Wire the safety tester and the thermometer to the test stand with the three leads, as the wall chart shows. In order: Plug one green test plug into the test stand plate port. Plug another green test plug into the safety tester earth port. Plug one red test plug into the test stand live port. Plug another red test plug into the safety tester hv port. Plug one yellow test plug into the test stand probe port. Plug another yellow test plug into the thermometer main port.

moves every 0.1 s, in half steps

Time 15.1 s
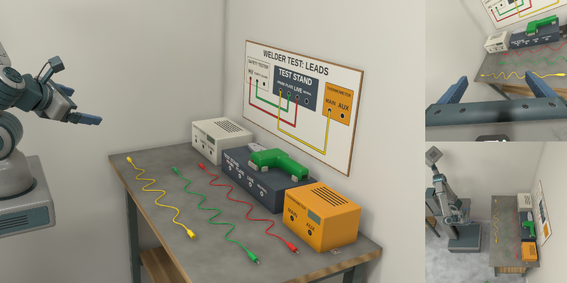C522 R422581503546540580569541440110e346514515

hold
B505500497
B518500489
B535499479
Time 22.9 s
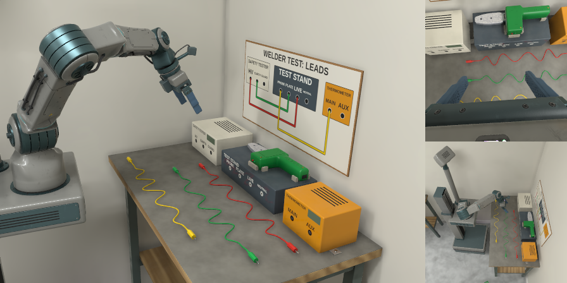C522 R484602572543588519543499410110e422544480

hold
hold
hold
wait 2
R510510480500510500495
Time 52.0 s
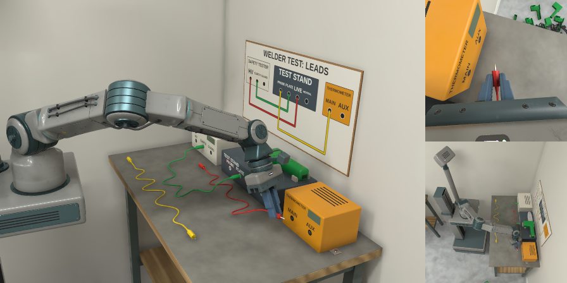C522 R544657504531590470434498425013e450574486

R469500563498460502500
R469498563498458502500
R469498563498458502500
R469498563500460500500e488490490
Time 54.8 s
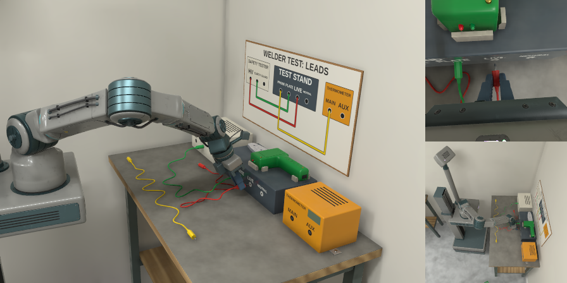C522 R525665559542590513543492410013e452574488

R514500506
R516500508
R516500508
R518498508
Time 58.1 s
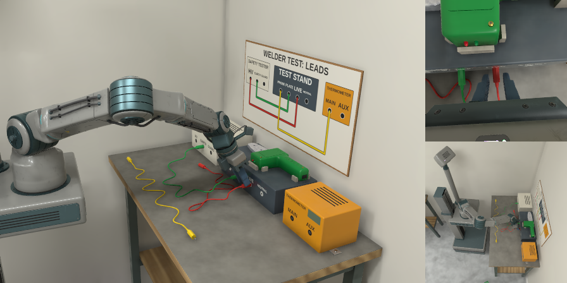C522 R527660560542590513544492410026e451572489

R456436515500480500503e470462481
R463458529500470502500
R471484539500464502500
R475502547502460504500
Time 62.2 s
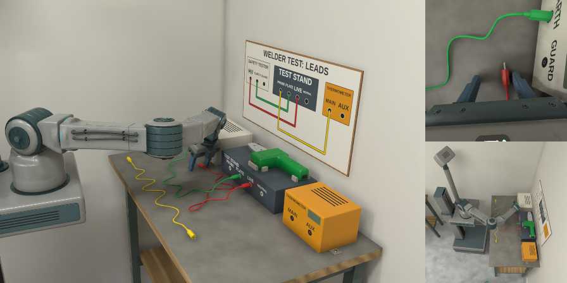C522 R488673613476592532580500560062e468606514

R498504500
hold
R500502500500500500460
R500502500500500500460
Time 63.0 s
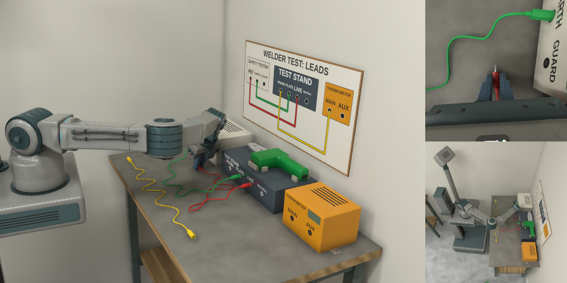C522 R488673614476592532580500560013e468606514

hold
hold
R500476500
R500450500500502500500
R498428506500508500500e498466498
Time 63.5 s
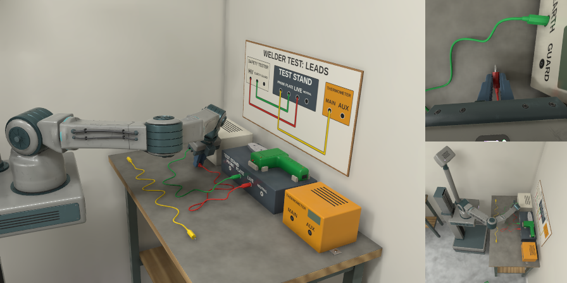C522 R488669614476592532580500560013e468604514

R494426514500516500500
R490448524498526502500
R487474530498534502500
R485492534500538502500
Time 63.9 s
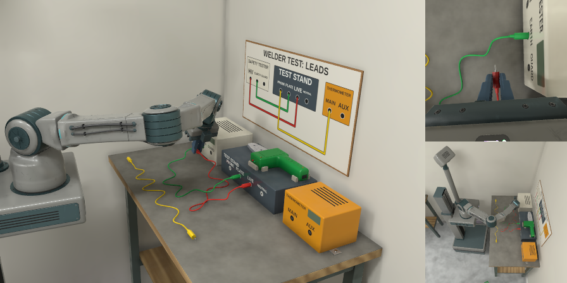C522 R486658618481592535589501546013e467596515

R487498532500540502500
R487498530500540502500
R487498532500538502500
R487498532500538502500
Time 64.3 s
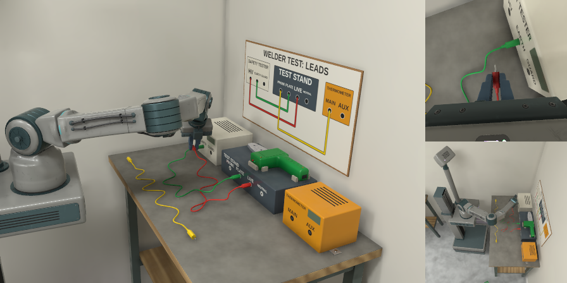C522 R483658624490592539598503519013e467590517

R487498532500540504500
R487500530500540504500
R487498530500538502500
R487498530500538502500e495468532
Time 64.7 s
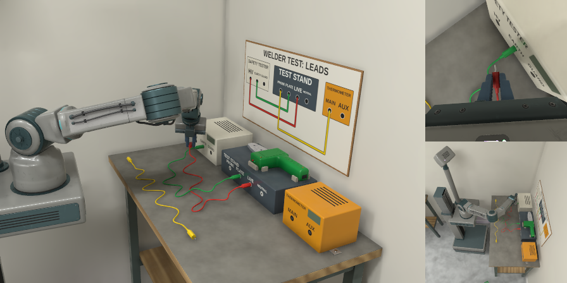C522 R481658631499592540600505491013e466583523

R487498532500540502500e495472536
R487500530500540504500e493470538
R487498530500540502500
R487498528500538502500
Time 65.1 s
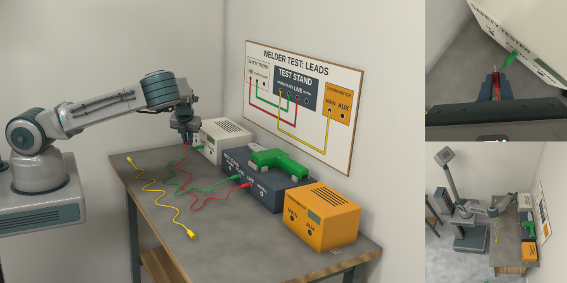C522 R478657637508592539593507464013e464577531

R487498530502538502500
R487500530502540502500
R487498530502540502500
R485498530502540502500
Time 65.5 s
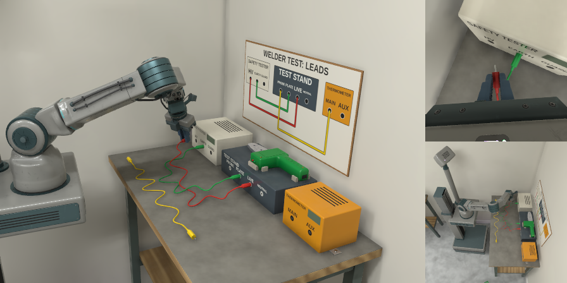C522 R475657643518591537580509440013e461570540

R487498528502540502500
R487500528502540502500
R487500530502538502500e489496548
R491510530500538502500
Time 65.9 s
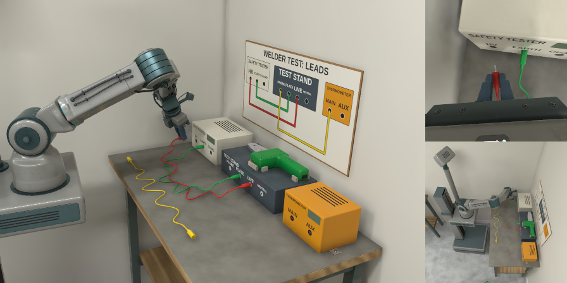C522 R472657649526591532560511421013e458567550

R497520530502536502500
R505532526502526502500
R510540518500516500500
R512530510
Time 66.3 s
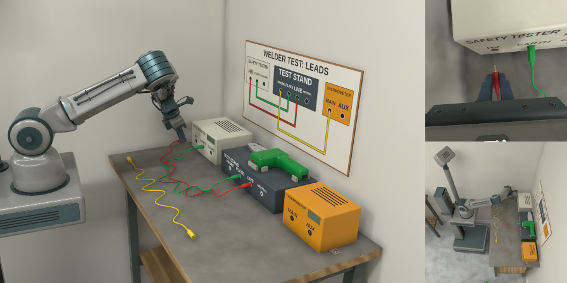C522 R473663655531591527543512411013e458571560

R506516504
R502504500
R500504500
hold
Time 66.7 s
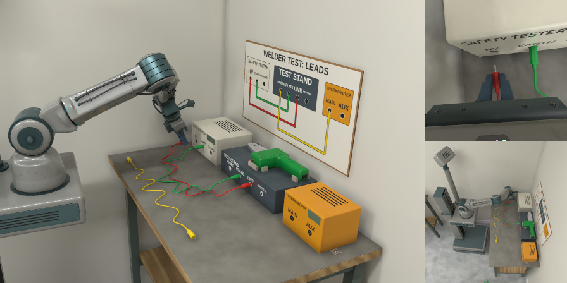C522 R474665655531591527543512410013e458573561

R500500500
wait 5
R500500498
hold
hold
hold
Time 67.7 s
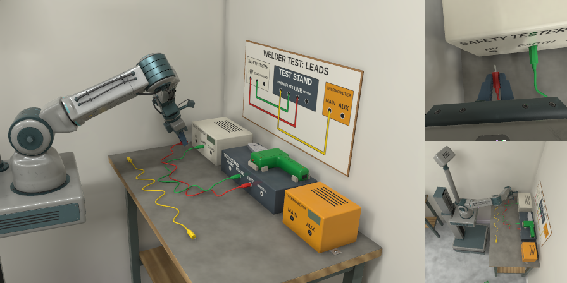C522 R474665655531591527543512410013e458573561

R508498504
R516496508
R520496510
R518498510502502500500
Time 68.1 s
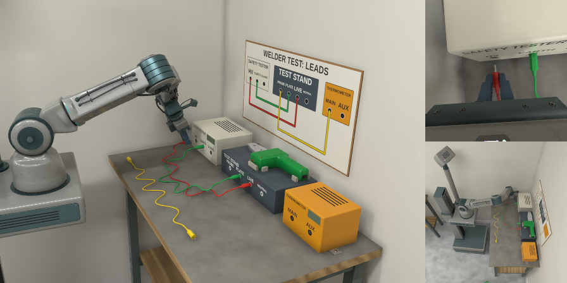C522 R477665657531591527543512410013e458573561

R514498508
R514500506
R514500506
R514500506
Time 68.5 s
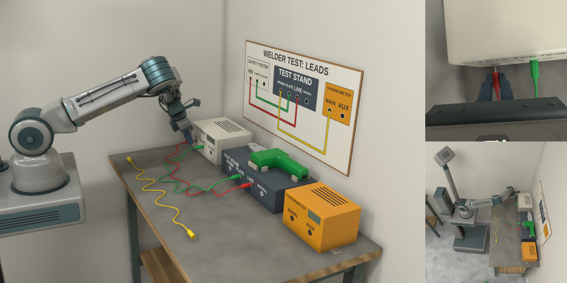C522 R479665658531591527542512410013e458575562

R516500508
R520498508
R520498508
R518498508
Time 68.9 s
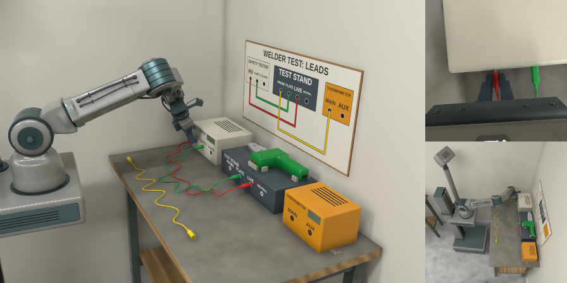C522 R481665659530592526542512410013e459576563

hold
R514498506
hold
hold
R502498500
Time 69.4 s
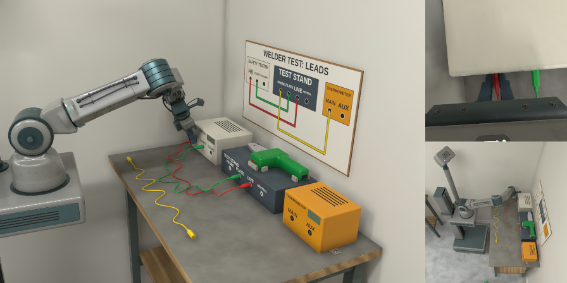C522 R482665659530591527542512410013e459577563

R498498498
hold
hold
R500498498498500500513
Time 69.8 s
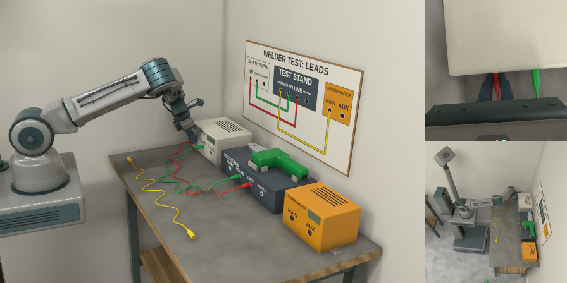C522 R482665659531591527542512410013e459576563

hold
R498498498500500500500
hold
hold
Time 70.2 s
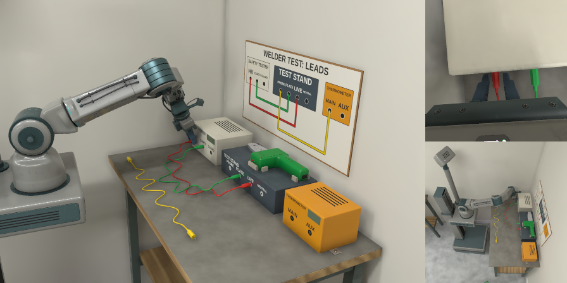C522 R482665659531591527542512410026e459576563

hold
R490474494
R480448484500498500500e494466476
R465430473500490500500e493452458
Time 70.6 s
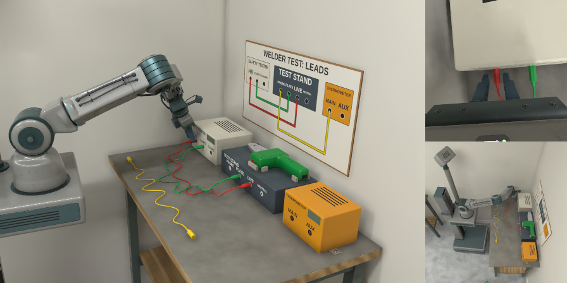C522 R480660658531591527543512410026e458573561

R455438465498478500500e493452450
R451462465498468498500e495464450
R451486469496462498500e501482456
R453500473496460500500
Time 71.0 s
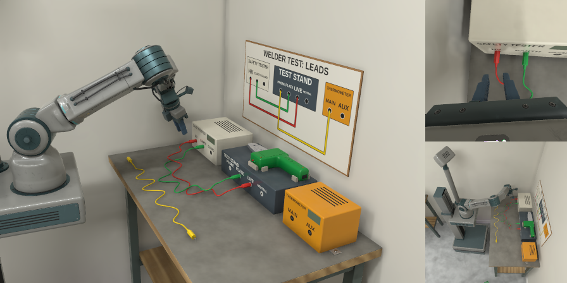C522 R471652651526591531560510421026e457565551

R455502475498460500500
R453504473498460498500
R453502471498460498500
R453502471498460498500
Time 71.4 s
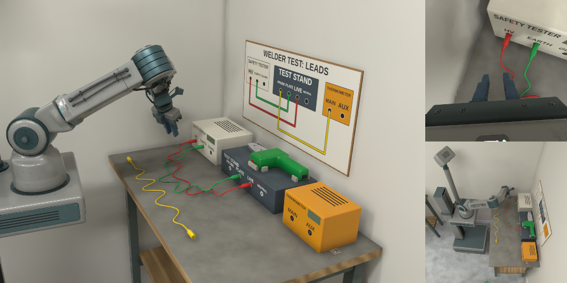C522 R461652645518592536580508440026e458564543

R453502471498460498500e507508464
R453504471498458498500
R453504471498458498500
R453502471498460498500
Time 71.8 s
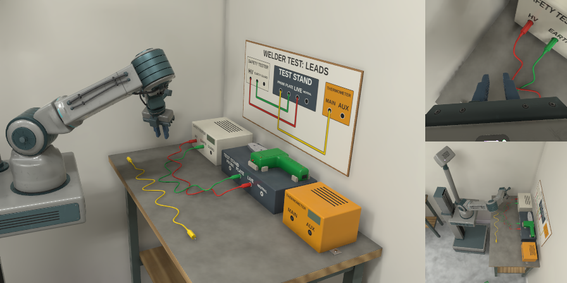C522 R452653639508592538594506466026e459565536

R453502471498460498500
R453502471498460498500
R453502471498460498500e509520472
R453502471498460498500e509520474
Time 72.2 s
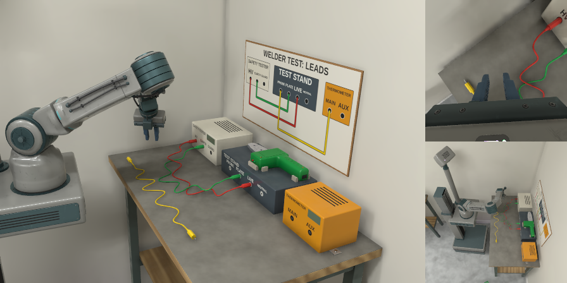C522 R442653633499592538600503494026e460567531

R453504471500460498500
R453502469500460498500
R453504469500460498500
R453508471500460498500
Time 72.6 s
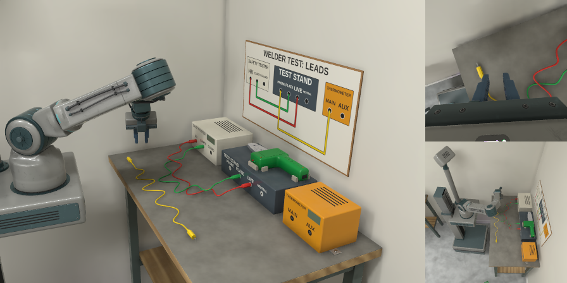C522 R433654627490593537598502522026e461570526

R455512475500462496500
R462522485500470498500e510526502
R472530495500480500500e512528512
R484526502500490500500e508520514
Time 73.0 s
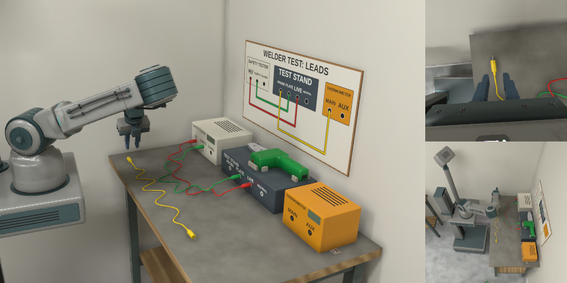C522 R425658624484593534590500543026e463574525

R494514504
R498506502
R500504502
hold
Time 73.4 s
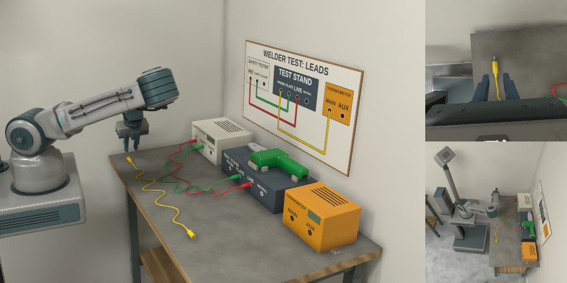C522 R424660624484593534590500544026e463575527

R500500500
hold
hold
R496518506500498500500
R490536512
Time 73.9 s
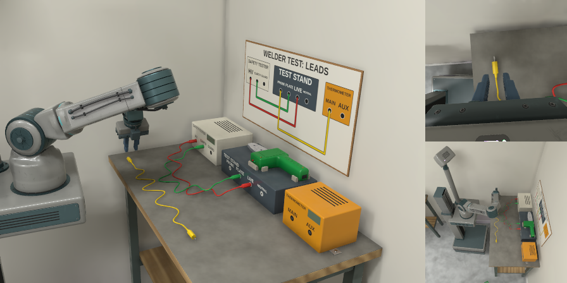C522 R424661624484593534590500544026e464576528

R488548516
R488548518
R492542514e511532528
R494534512e508526522
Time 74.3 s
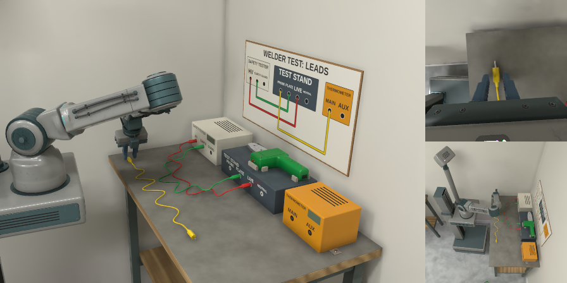C522 R422671628483593533589500545026e466581535

R496520506
R498510504
hold
hold
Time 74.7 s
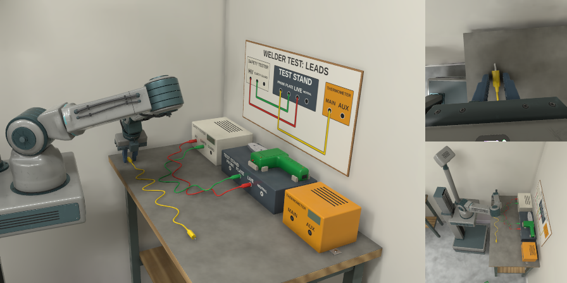C522 R421674629483593534589500545026e466583537

R500500500500500500474
hold
hold
hold
hold
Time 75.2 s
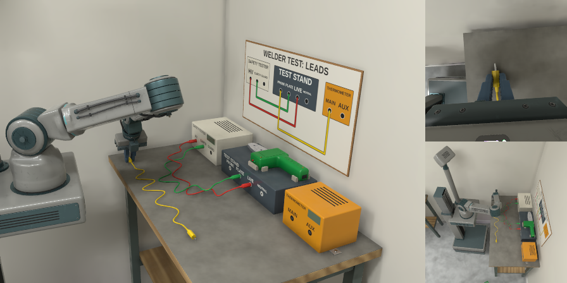C522 R421674629483593534589500545013e466583537

hold
R500476500
R502450500
R512430494500506500500e487458470
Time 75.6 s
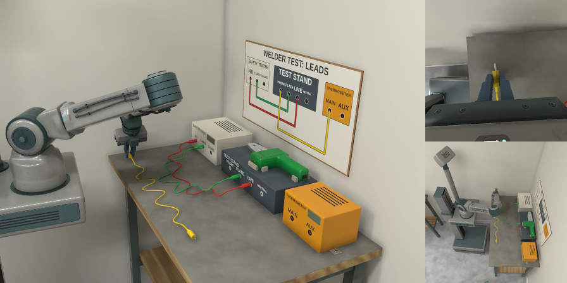C522 R422667629484593534590500544013e465580536

R526430485500516500500e485458456
R546448475500526500500e483462448
R559472469500534500500e483470448
R565490467500538500500e487478446
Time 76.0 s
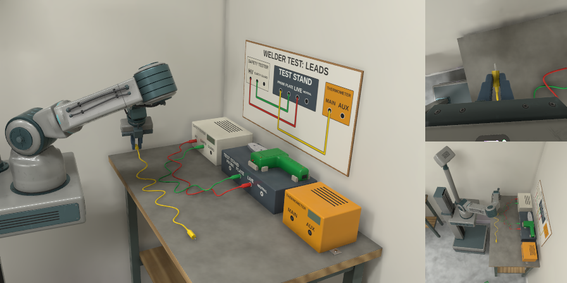C522 R431658624491593536597500526013e462572526

R567496467500538500500
R567500465498538500500
R567500465498538498500
R567498463498540498500
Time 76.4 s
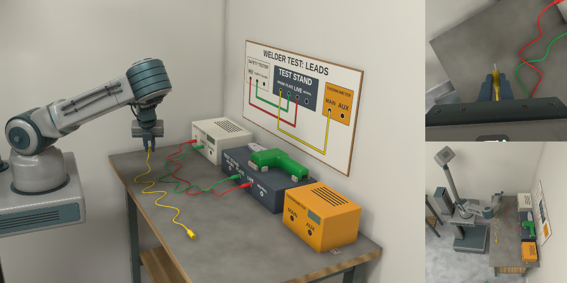C522 R445658617501593537600499499013e459568517

R567498463500540498500e485486464
R567498465500538500500
R567500465500538500500
R567500463500538500500
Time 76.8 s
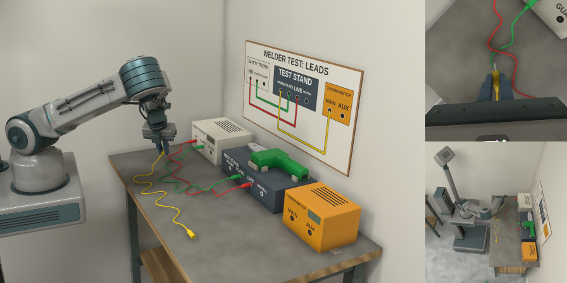C522 R459658609511593535596499472013e456565510

R567498463500538498500
R567498463498538500500
R565498463498540500500e492496484
R565498463500540500500e492496484
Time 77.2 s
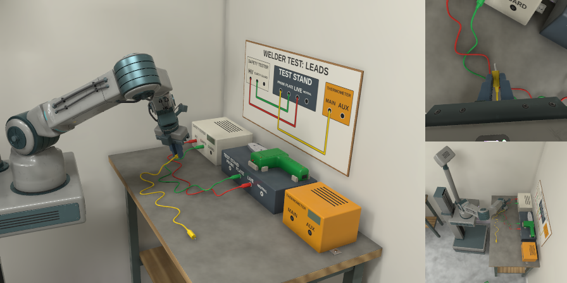C522 R473657602520593530584499446013e454563506

R565498461500538498500e492494488
R567498463498538500500
R567500463498538500500
R565500463500538500500
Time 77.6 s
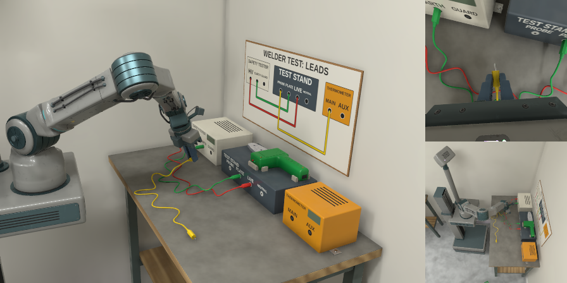C522 R487657594527593523567499426013e453562504

R565502461500538498500
R567510465498538500500e508512502
R567522471498534500500
R554534483500524500500
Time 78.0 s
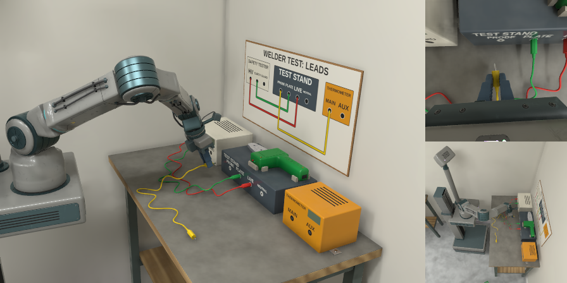C522 R500660587532593515546499411013e454564504

R538536493500514498500
R518528502
R508516504
R502506502
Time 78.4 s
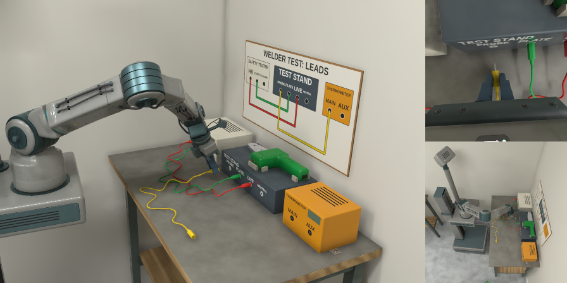C522 R504665588533593514543498410013e457568507

hold
hold
hold
R512500506
R522500510
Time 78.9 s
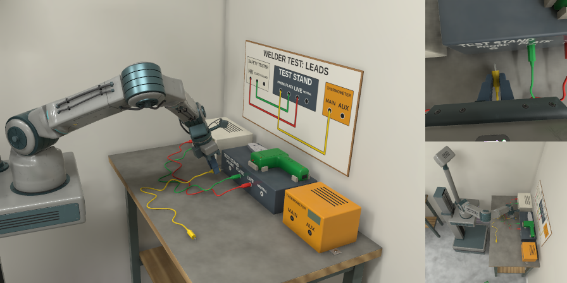C522 R505665588533593514543498410013e457569507

R526500511500500502500
R524498510
R520498510
R514500508
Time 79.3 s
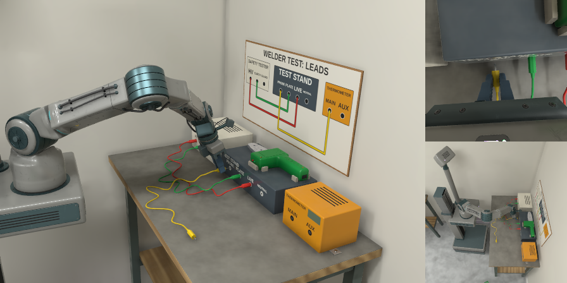C522 R510665590533593514543499410013e459571510

R514500508
R514500506
R516500508
R518500508
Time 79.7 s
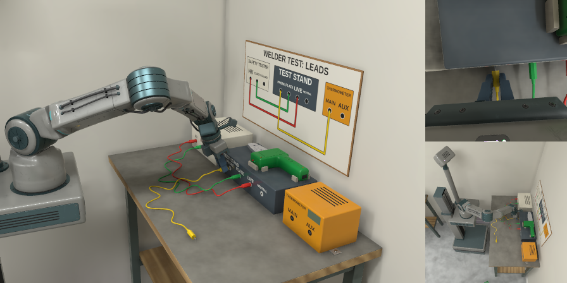C522 R512665592532594514543499410013e460572511

R520500508e508516506
R518500508
hold
hold
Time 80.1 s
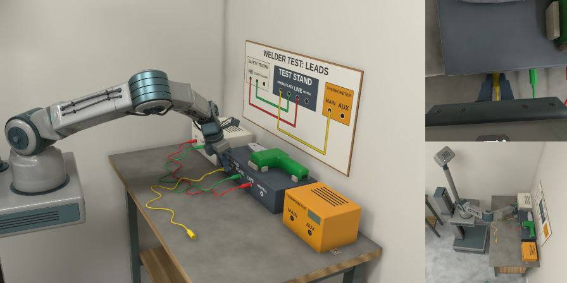C522 R514665592532594514543499410013e461574512

R508500504
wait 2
R504500500
R500500498
R498500498
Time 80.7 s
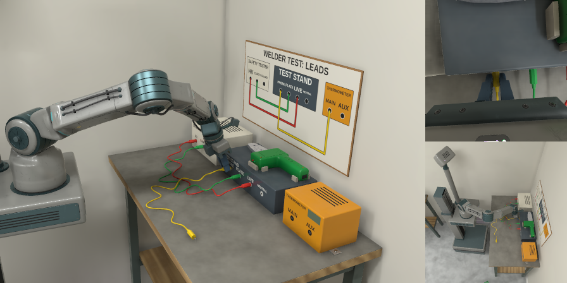C522 R514665592533593514543499410013e461574512

hold
hold
R498500498500500500513
hold
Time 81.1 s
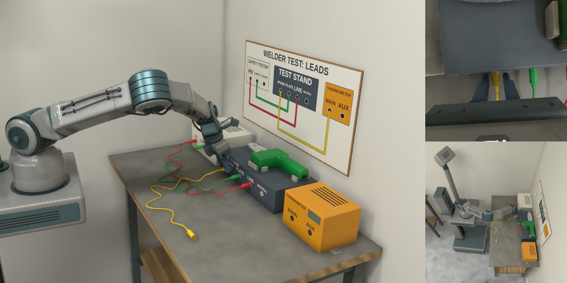C522 R514665592533593514543499410026e461574511

hold
hold
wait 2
R492474496
R482450490500502500500
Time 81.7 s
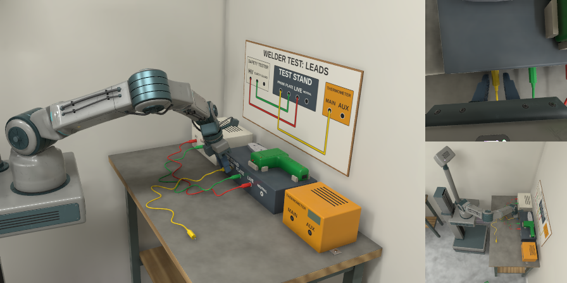C522 R513664592533593514543499410026e460572511

R471430473500508500500
R465434455500518500500
R469456441500528500500
R475484432500536500500e465462469
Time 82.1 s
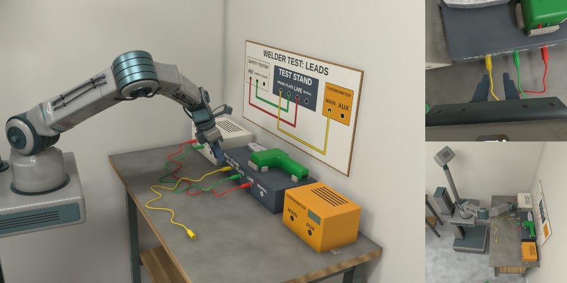C522 R507651584535593511532499405026e452560505

R479502428500538500500e471472471
R479504426500538500500e469474473
R477502426500538500500e470472477
R477504426500540500500e470474479
